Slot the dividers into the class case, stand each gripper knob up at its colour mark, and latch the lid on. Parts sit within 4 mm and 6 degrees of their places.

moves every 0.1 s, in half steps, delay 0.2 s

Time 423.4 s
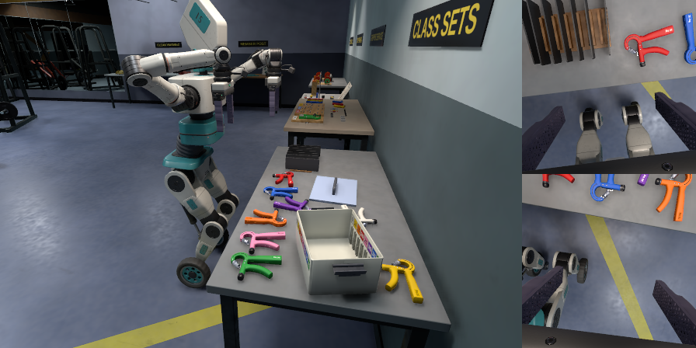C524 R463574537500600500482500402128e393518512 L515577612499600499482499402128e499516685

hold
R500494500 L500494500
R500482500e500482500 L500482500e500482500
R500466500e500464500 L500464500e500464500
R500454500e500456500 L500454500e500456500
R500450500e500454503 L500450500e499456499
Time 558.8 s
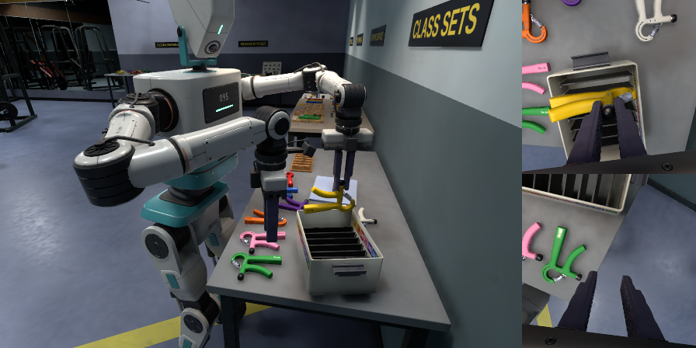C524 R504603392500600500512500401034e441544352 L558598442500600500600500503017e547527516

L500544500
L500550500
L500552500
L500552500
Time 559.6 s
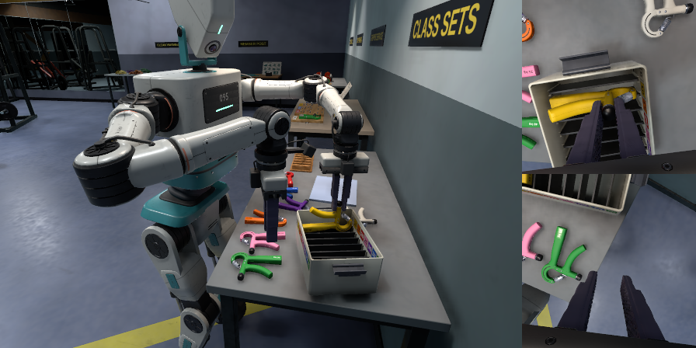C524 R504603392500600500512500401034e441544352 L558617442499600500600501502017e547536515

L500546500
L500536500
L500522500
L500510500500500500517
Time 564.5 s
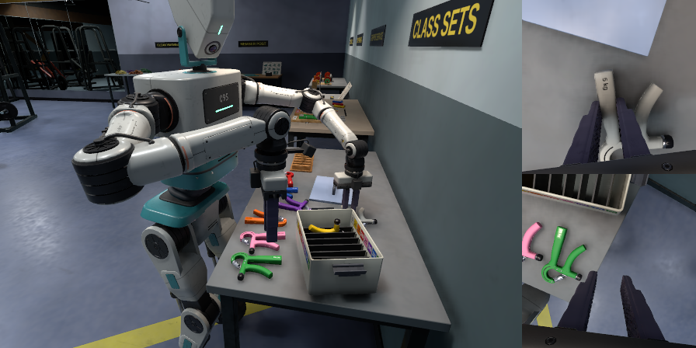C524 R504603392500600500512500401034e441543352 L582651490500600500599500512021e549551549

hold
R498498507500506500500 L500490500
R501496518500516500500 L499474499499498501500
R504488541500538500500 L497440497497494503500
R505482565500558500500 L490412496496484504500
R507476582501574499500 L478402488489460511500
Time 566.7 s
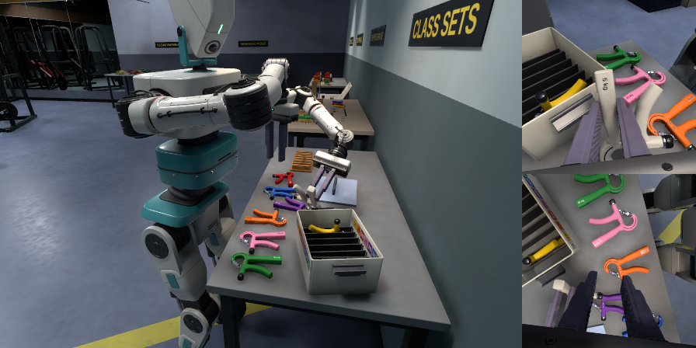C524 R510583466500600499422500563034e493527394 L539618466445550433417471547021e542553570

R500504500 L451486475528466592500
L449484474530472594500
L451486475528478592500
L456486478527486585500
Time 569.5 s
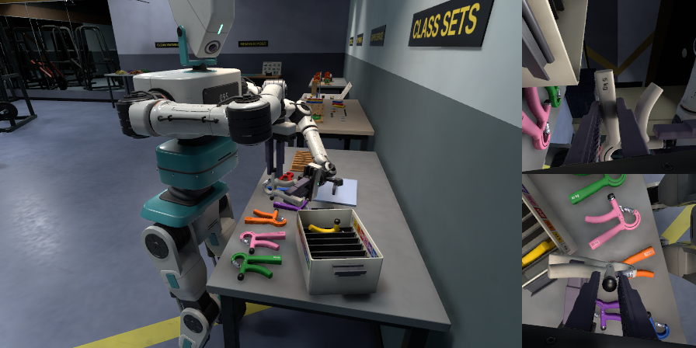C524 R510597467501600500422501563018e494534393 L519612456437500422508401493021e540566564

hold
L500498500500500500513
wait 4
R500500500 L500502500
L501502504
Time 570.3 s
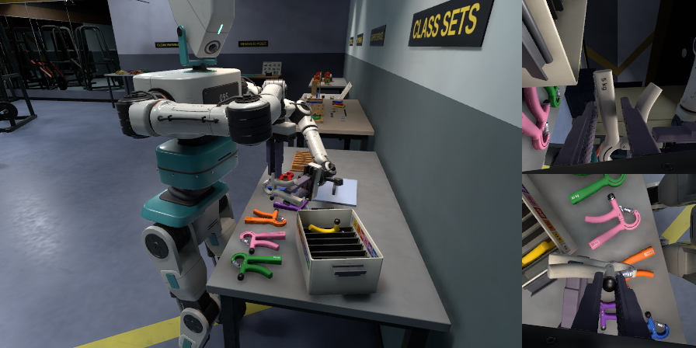C524 R510597467501600500422501563017e494534393 L519612456437500422508400494034e540566564

L506502509
L518500521
L535500542
R500492500 L540502553500502497500e500484514
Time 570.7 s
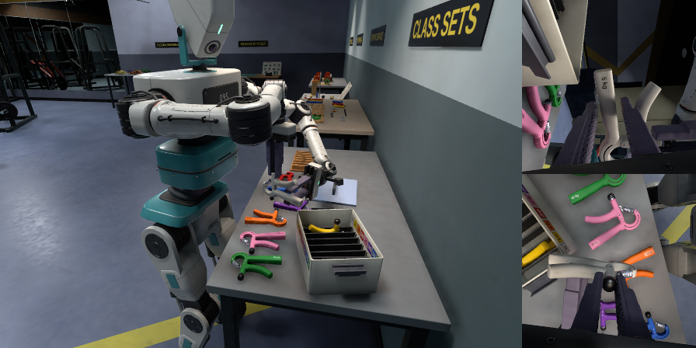C524 R510597467501600500422501563017e494534393 L520612458437500422508401494034e540566565

R500478500 L533504551497502491500e501484513
R509470497500512500500 L515512538493506470500e498480518
R521468493500530500500 L488524522490512440500
R537478486500554500500 L470530512484520421500
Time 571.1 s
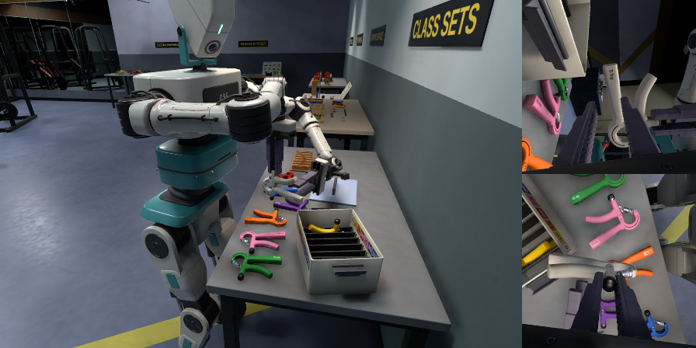C524 R510594466501600500423501564017e493533393 L528613468437503423501400495034e540563568

R553496480500576500500 L460536511483530411500
R563508475500590500500 L459538509482540406500
R567510477501596499500 L459538509481548409500
R567512477501598499500 L459536512483556416500
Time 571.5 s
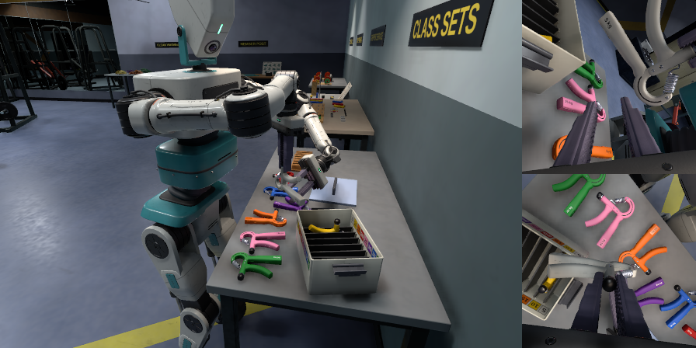C524 R519591463500600500461500592017e493530393 L521620471435535433444418512034e539556574

R567512477500596500500 L460536514487564421500
R567510477499596499500 L463536514488570425500
R565510475499598499500 L464536515491576431500
R565510475501598499500 L464534515494582436500e534456420
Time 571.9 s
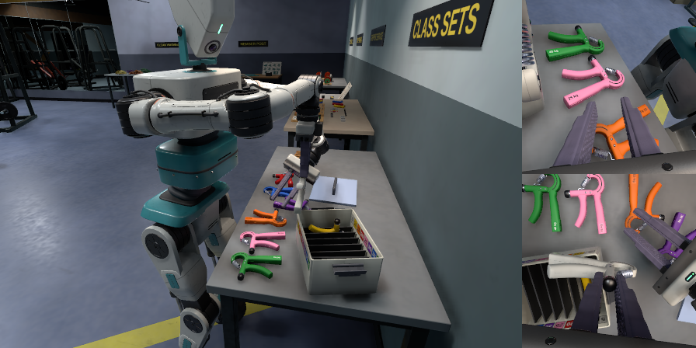C524 R536594457500600500543500590017e494531395 L510629474444571458423475559034e543547569

R567510474501596499500 L466532514498586443500
R564510477499592499500 L467528515504586452500
R558508480499584499500 L470526515506584460500
R544506485500566500500 L477520511506568472500
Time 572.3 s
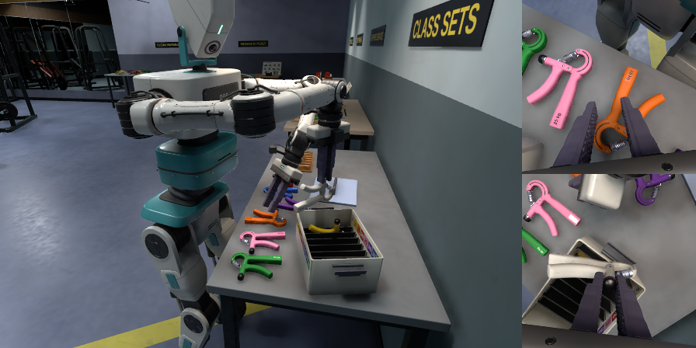C524 R549596452500600500589500545017e495532398 L503635477460590483464501593034e549540555

R527504490500538500500 L487510504504540485500
R513502496499518499500 L494504503503518494500
L497502503501506499500
hold
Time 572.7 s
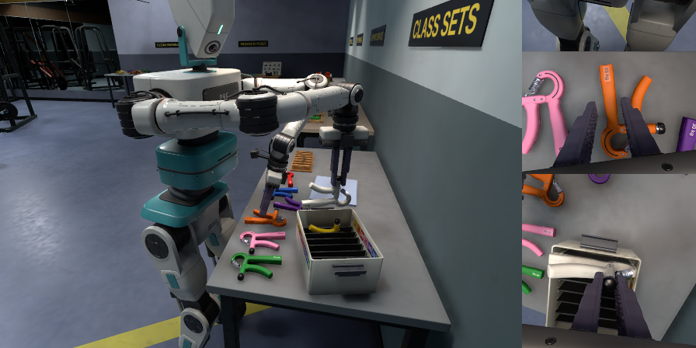C524 R557597449500600500600500505017e498532403 L499639479474596501507500600034e551537534

hold
hold
R500502500 L500504500
R500508500497500500500 L497510500
R500520500 L494522500e500508489
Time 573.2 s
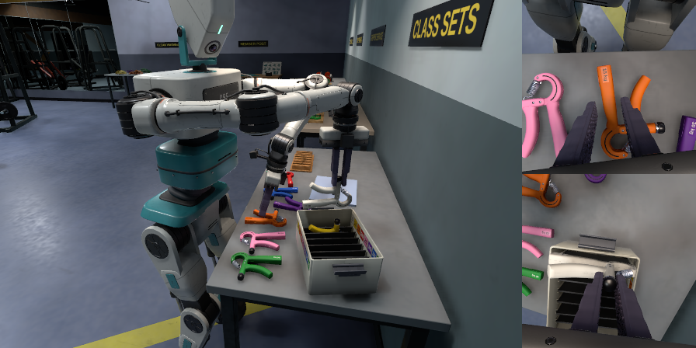C524 R557597449500600500600500503017e498532403 L499639479474597502508500600034e551537533

R500532500497502500500 L492534500
R500544500 L490540498
R500552500500500500500 L490538501
R500552500 L493526501
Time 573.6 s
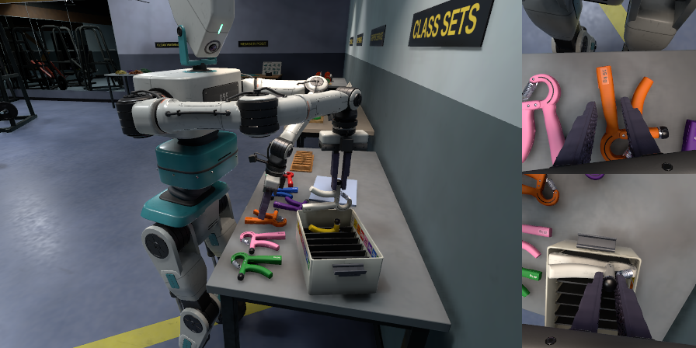C524 R558602449500600498600500503017e498534404 L497644479474597502508500600034e550539531

R500552500 L497512500500500500466
R500552500 L499504499
R500552500
R500552500 L500500500
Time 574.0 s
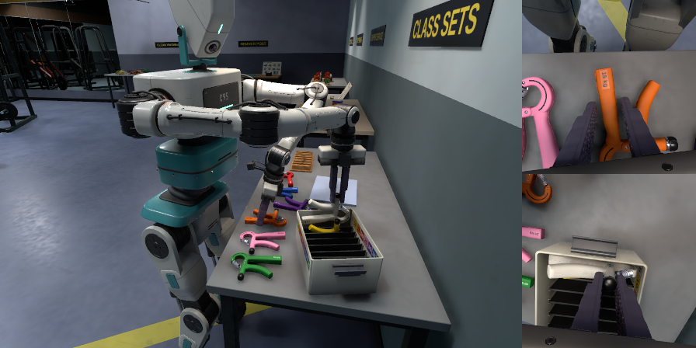C524 R558614449500600498600500503017e498540404 L496650479474596502508500600034e550544529

R500550500
R499546501
R500538500
R500522500
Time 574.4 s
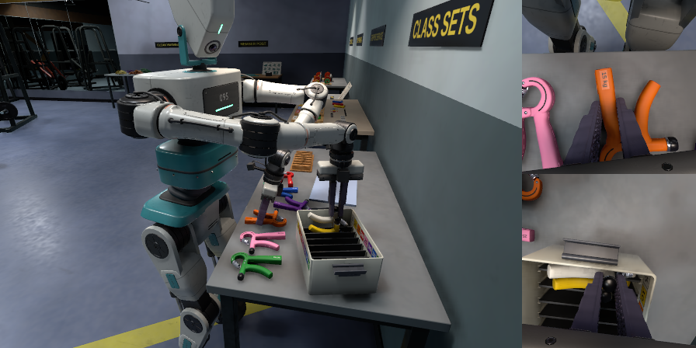C524 R558625449500600498600500503017e498546405 L496650479474596502508500600021e550544529

R500510500500500500517
hold
hold
R500504500
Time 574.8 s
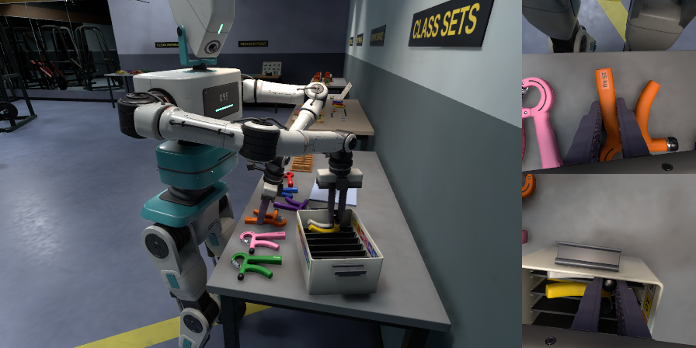C524 R558631449500600498600500503017e498549407 L496650479474596502508500600021e550544529

hold
hold
hold
R500490500 L500488500
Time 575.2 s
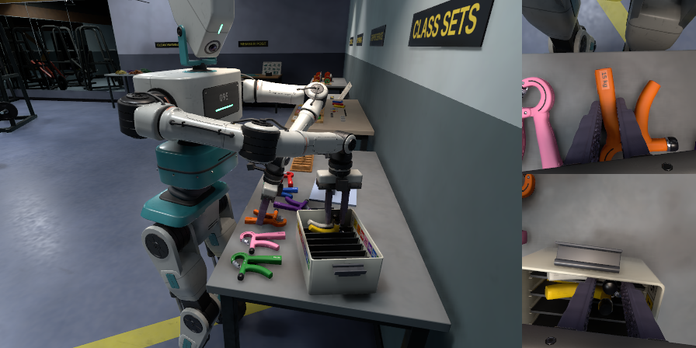C524 R558631449500600498600500503034e498549406 L496650479474596502508500600021e550544529

R500476500 L500472500500498500500
R500446500 L503444497499492501500
R499420501500498500500 L504422493497480506500
R491408503500490500500 L509428486495454518500
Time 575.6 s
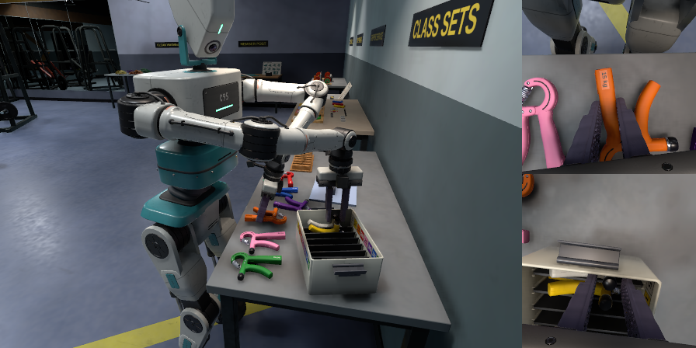C524 R558628449500600498600500503034e498548406 L496645479474596502506500600021e550542530

R480412508501476501500 L517448478493430530500
R464430515500452503500 L522464471495418541500e490514599
R449448522500430503500 L523474469499414548500
R439458523500418503500 L524476468505414554500
